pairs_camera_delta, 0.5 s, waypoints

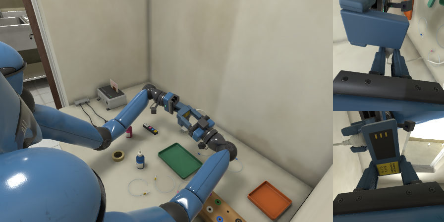R 74 7 841, -66 -63 41, -75 55 -36, 47. L 100 8 911, 82 45 -36, 5 57 82, 18. Base. Camera 721, 4 -82 -57

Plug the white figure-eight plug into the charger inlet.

R: position x=-1 y=+0 z=+1 rotation rx=+0.0 ry=-0.4 rz=-0.3 grip=-10 | L: position x=-1 y=-1 z=+0 rotation rx=+0.5 ry=-0.3 rz=-0.5 grip=+14 | base forward=+0 left=+0 turn_left=+0.0
